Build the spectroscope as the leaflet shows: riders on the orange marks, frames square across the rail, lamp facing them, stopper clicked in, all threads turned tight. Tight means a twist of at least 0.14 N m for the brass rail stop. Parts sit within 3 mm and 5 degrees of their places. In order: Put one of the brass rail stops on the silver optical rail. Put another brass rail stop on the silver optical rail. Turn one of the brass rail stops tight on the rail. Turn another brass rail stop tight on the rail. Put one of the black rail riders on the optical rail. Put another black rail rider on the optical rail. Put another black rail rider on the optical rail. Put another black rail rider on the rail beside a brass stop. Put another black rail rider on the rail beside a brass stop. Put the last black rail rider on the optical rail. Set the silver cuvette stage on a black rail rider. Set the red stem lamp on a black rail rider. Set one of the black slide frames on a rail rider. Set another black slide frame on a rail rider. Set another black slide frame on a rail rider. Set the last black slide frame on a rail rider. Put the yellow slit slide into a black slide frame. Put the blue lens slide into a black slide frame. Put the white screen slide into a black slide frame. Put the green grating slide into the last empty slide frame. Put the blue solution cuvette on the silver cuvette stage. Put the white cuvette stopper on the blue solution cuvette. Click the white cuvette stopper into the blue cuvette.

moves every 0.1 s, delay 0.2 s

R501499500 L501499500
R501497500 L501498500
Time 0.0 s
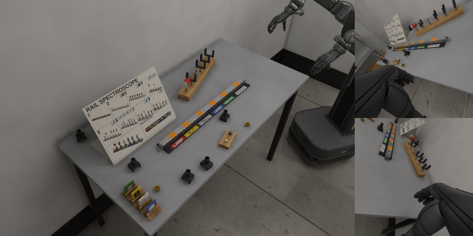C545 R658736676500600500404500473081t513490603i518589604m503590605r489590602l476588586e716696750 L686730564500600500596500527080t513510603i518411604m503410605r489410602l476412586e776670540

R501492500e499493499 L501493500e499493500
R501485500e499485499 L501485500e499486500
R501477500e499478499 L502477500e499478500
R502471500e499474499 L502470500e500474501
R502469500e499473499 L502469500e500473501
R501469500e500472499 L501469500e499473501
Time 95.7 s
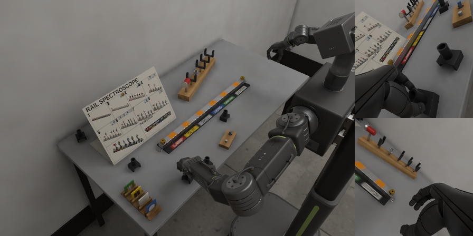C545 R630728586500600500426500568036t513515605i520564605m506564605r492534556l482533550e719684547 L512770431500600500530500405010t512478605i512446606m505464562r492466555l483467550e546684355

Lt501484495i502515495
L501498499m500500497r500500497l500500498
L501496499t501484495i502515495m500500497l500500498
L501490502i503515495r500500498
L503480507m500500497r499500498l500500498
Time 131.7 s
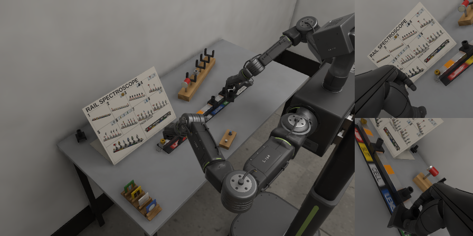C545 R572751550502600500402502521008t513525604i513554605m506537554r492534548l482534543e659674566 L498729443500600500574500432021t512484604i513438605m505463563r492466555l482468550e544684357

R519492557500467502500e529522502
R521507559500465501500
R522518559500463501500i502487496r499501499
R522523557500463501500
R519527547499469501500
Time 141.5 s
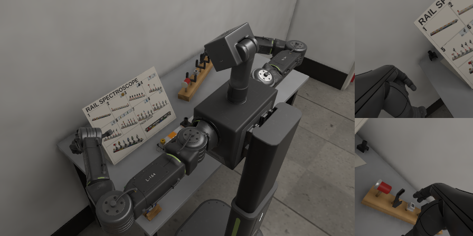C545 R542728572500600501425499566081t513490603i520588605m505588605r491534555l482532550e632687535 L413729426500600500575500434021t512484604i513438605m505463563r492466555l482468550e461685341

R473487485t500515501i500489500m500488500
R458481478498500498500t500511500m500488500
R448477474498500498500t500511500m500488500
R443475471497501497500t500507500i500495499m500490500
R442473470497501497500t500505500i500490500m500495500
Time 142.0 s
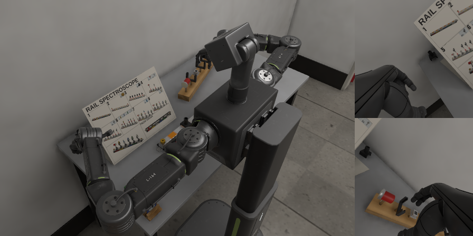C545 R530723566502600499425502566053t513508605i520575605m505572605r491534555l482532550e622682543 L413729426500600500575500434021t512484604i513438605m505463563r492466555l482468550e461685341

R442473469497500497500i500495500m500497500e436469522
R442474469497500497500i500495500m500499500e435467516
R442474468497500498500t500503500i500499500m500497500e433458507
R442474469497500498500t500508499i500496500m500495499r500500498l500501499e435454499
R445475471498501498500t500499500i500499500m500501500r500499500l500500501e437450490
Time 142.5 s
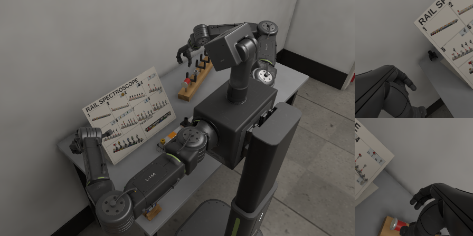C545 R505712553507600494426509566040t513513605i520567605m505565605r491534555l482532550e595669552 L413729426500600500575500434021t512484604i513438605m505463563r492466555l482468550e461685341

R447477473498501498500t500497500m500502500l500500501e439456485
R449484473498501498500t500496500r500500501e441463481
R448490473498500498500e440475480
R445495471498500498500e437486479
R441498470497500498500e434495477
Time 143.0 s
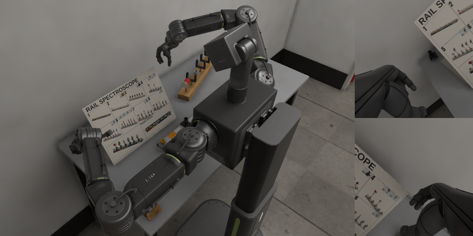C545 R481704541511599490427515567040t513513604i520566605m505566605r491534555l482533550e568651546 L413729425500600500575500434021t512484604i513438605m505463563r492466555l482468550e461685341

R439500469497500498500
R438501468497500498500
R438500468497500498500
R439500468497501498500
R440501469497501498500
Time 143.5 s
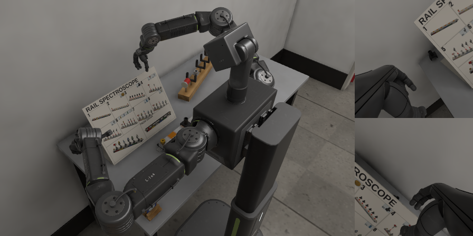C545 R455704528516598486428521566040t513513604i520566605m505566605r491534555l482533550e540651534 L412729426500600500575500434021t512484604i513438605m505463563r492466555l482468550e461685341

R444503471498500498500
R458510478499500499500
R473515486499500500500e470526470
R489514494e484519487
hold
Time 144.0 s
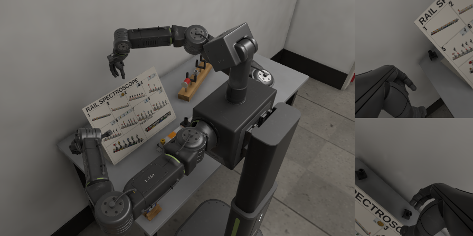C545 R433706516520597483429526566040t513513604i520566605m505566605r491534555l482533550e518661515 L412729425500600500575500434021t512484604i513438605m505463563r492466555l482468550e461685341

hold
hold
hold
R502501499t500501500i500499500
R506508497t500505500i500495500m500495500
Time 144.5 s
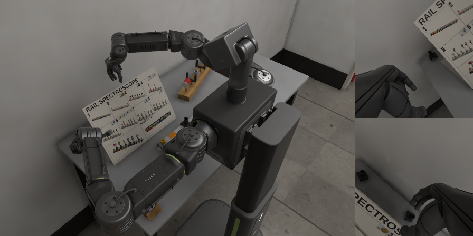C545 R432708516519597482429526566040t513513604i520566605m505566605r491534555l482533550e517663514 L413729426500600500575500434021t512484604i513438605m505463563r492466555l482468550e461685341

R510516494
R513521492t500505500i500495500m500495500
R513522491t500501500i500499500m500499500
R512522491t500506499i500497499m500498499r500500499l501500499
R511520492t500499500i500499500m501500500r500500501l501500500
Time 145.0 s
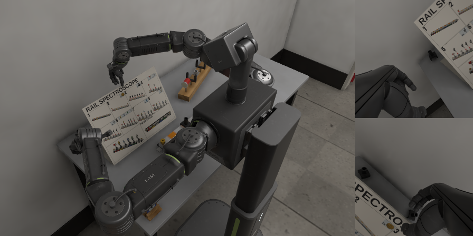C545 R435714513519597483429525566029t513518604i520560605m505560605r491534555l482533550e519664519 L413729426500600500575500434021t512484604i513438605m505463563r492466555l482468550e461685341

R508514494t500504500i500497500m500498500r500500499l500500499
Rt500499501i500500501m500499501r500500501l500501500
Rt500503500i500499500m500499500l500501500
Rt500499500i500501500l500500501
hold
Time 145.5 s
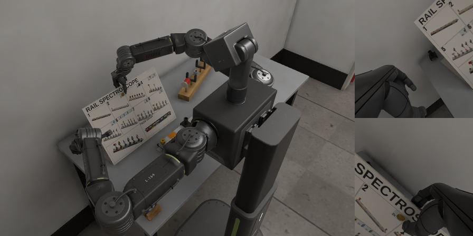C545 R437720511519597482429526566025t513521604i520559605m506559605r491534556l482533550e520666521 L413729425500600500575500434021t512484604i513438605m505463563r492466555l482468550e461685341

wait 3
R502499501
hold
hold
Rt500505500i500495500m500496500
hold
Ri500494500m500496500
Rt500504500i500494500m500496500
Ri500494500m500496500
Rt500504500i500494500m500496500
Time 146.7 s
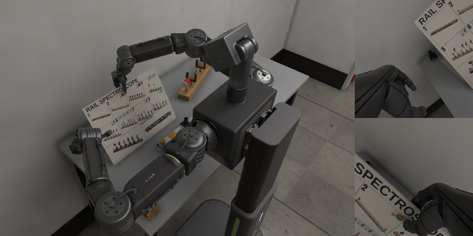C545 R437720511519597482429526566016t513525604i520553606m506554605r491534556l482533551e521666521 L413729426500600500575500434021t512484604i513438605m505463563r492466555l482468550e461685341

Rt500504500i500494500m500496500
Rt500504500i500494500m500496500
Rt500504500i500495499m500495500
Rt500499500m500495500
Rm500495500
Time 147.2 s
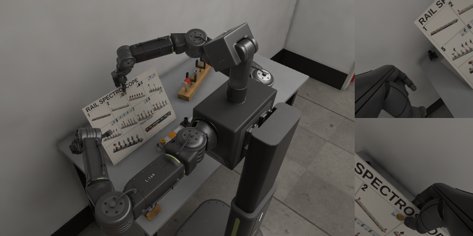C545 R437720511519597482429526566004t513529605i520544606m506548605r491534556l482533551e521666521 L413729425500600500575500434021t512484604i513438605m505463563r492466555l482468550e461685341

Rt500506498i499498499m500499499l501500499
Rt501516495i498493498m499496497r500500498l501500498
Rt502525490i497489496m499492495
R505497498501500501500t503526488i496486493m499490494r500500497l500500498
R508494495502500502500i496485492m499490494l500500498
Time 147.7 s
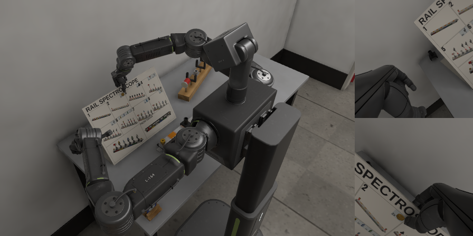C545 R437720511519597482429526566000t513532604i520543606m505544604r492534555l482533549e521666521 L413729425500600500575500434021t512484604i513438605m505463563r492466555l482468550e461685341

R515489489504500504500i495485493r500500498
R521484483506500506500r500500498l501500498
R527479477507500508500t503524489r500500498e519467505
R532478473508500509500e520458498
R533479471509500510500r500500498l500500498e520457494
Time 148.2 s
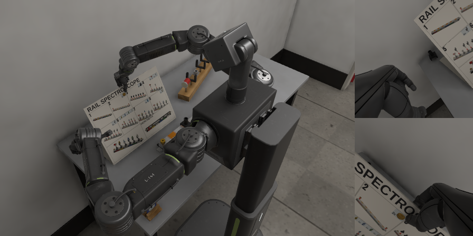C545 R442717507514598487428519567000t513533604i521542606m506543604r492534552l483533547e525659524 L412729426500600500575500434021t512484604i513438605m505463563r492466555l482468550e461685341

R533482471509500509500e517465493
R527480476507500507500e513474493
R517475486t504525488i495487493m498490494r500501498l500501499e511478492
R509468496e511476490
R506463503e513477491
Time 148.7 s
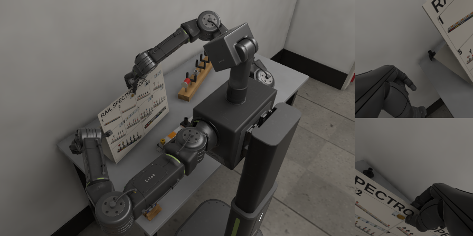C545 R453708497500600500427501568000t512532604i520541605m506544604r492533549l482533544e533644522 L413729425500600500575500434021t512484604i513438605m505463563r492466555l482468550e461685341

R510462510500500500500e518480499
R518463520e526486509
R525465530t506525488i495488494m500489494r500501499l500501499e534484513
R530467537e540483513
R532467539500499500500e542486514
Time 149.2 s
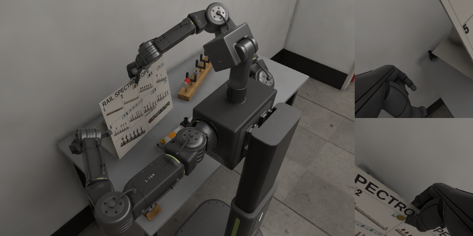C545 R457694500500600500427500568000t512532604i521540605m504544604r492534548l482534544e542636523 L412729425500600500575500434021t512484604i513438605m505463563r492466555l482468550e461685341

R532468539e543487512
R532469539e542489510
R531470538e539492510
R530474537e537499512
R530479537e534504514
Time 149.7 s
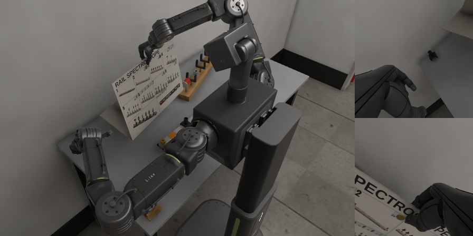C545 R470681517500600500426500567000t513532604i520541605m507544604r492535547l482535543e561630528 L413729426500600500575500434021t512484604i513438605m505463563r492466555l482468550e461685341

R531486538e534508516
R533491540500499500500e534512517
R535495542e536515517
R536497544e536517516
R537498546m497488493r499501500e536519515
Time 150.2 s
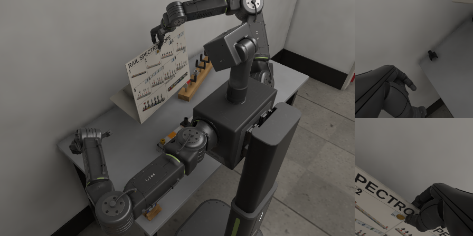C545 R482674533500600500426500567000t513532604i520541605m507544604r492535547l482535543e577634535 L412729426500600500575500434021t512484604i513438605m505463563r492466555l482468550e461685341

R537498546e535520514
R538498546501499500500e533521512
R538497546e531521510
R538498546t506525488i496486493m500490494e529521508
R537498546e526521507
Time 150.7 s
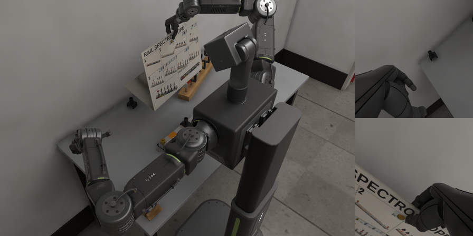C545 R497674553499600500425500566000t512532604i520542605m504543604r491536547l482535543e592642541 L413729426500600500575500434021t512484604i513438605m505463563r492466555l482468550e461685341

R537498546e523520506
R537498546500499499500e520519505
R537498546e518517503
R537498546e515516503
R536497544e512514502
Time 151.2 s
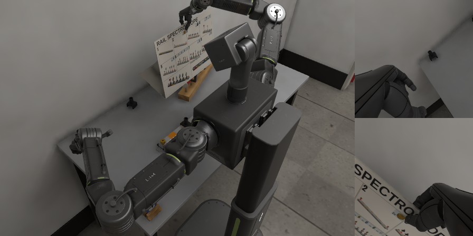C545 R513673573500600500424500565000t513532604i518542605m507543604r491536547l482535543e603651543 L413729426500600500575500434021t512484604i513438605m505463563r492466555l482468550e461685341

R534497541e509511502
R526498531501500500500e506508501
R516498518e503504500
hold
hold
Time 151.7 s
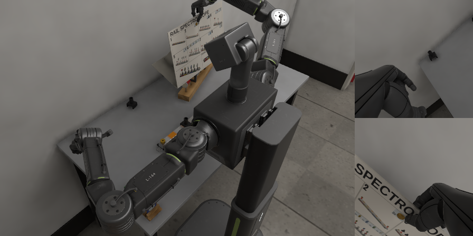C545 R526673591500600500424500565000t513532604i518542605m507543604r491536547l482535543e607656544 L413728426500600500575500434021t512484604i513438605m505463563r492466555l482468550e461685341

hold
hold
hold
Rm497489494
hold
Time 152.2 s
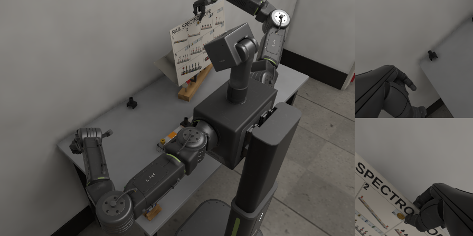C545 R527673592500600500424500565000t513532604i518542605m507543604r491536547l482535543e607656544 L413729426500600500575500434021t512484604i513438605m505463563r492466555l482468550e461685341

R500499498t504524489
hold
Ri498485493m498491494
hold
Rt503525488m498491494
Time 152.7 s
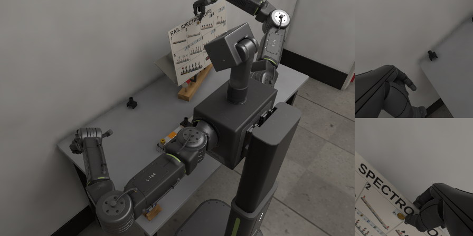C545 R527673591500600500424500565000t513532604i518542605m506542604r491536547l482535543e607656544 L413729426500600500575500434021t512484604i513438605m505463563r492466555l482468550e461685341

hold
L500501501
R501498499m501493496 L494506513500502500500
L486514527500504500500
L478521543500506500500
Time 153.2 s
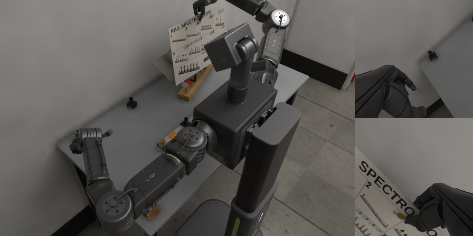C545 R527673591500600500424500565000t513532604i519542605m502542604r491536547l482535543e607656544 L413729426500600500575500434021t512484604i513438605m505463563r492466555l482468550e460685342

L474526552500507500500
Rt502524489m499491495 L472529557501507500500
L472529558501507501500
L472529559501507501500e469508562
Rm502493496 L472529559501507501500e474509564
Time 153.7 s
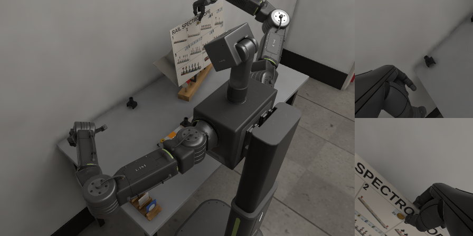C545 R526673592500600500424500565000t512532604i519542605m502543604r491536547l482535543e607656544 L401740448501600499568499427021t512484604i513438605m505463563r492466555l482468550e445687361

L471529559501507501500e479512567
L471530559501507501500e484516571
Rm500491495 L471529559501508502500e490519573
L471528558501508502500e497522577
L473525552501507502500e503523577
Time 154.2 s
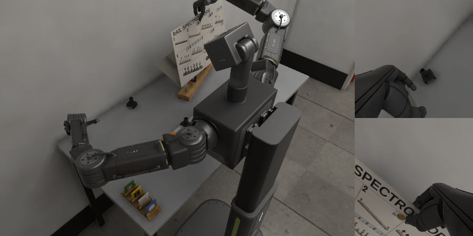C545 R527673592500600500424500565000t512533604i519542605m503544605r491536547l482535543e607656544 L389753473502600499559499420021t512484604i513438605m505463563r492466555l482468550e436692389

Ri497486493m503492496 L478522544501505501500
L487514529
L494507514
Rt502524489i496487494m501491495
Rm500490494
